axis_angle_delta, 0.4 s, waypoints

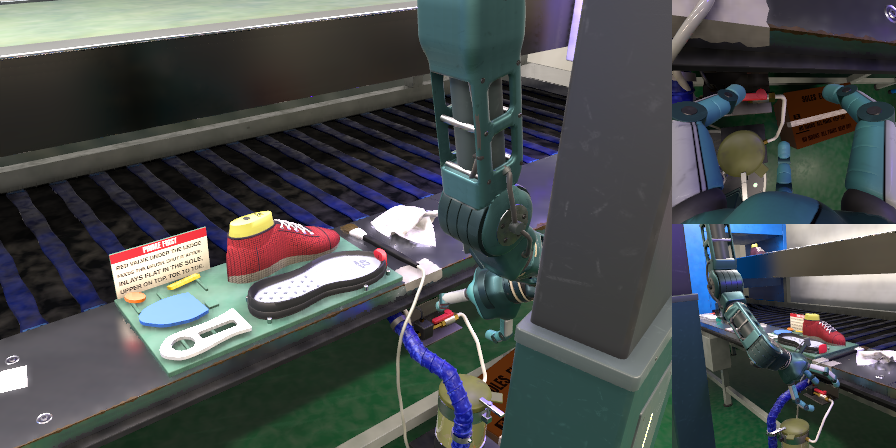R 186 -306 747, 56 -41 -72, -67 -74 -10, 100, tips 0 -58 153, 50 29 153, -50 29 153. Base. Camera -250 583 1400, 58 -68 -45, -76 -65 0

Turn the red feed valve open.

position: 0.1 0.2 -0.7; rotation: 0.40 0.84 -0.36 0.3; gripper: 10.1; thumb: 0.0 -0.1 0.1; index: 0.1 0.0 0.0; middle: -0.1 0.0 0.0
base: 0.0 0.0 0.0
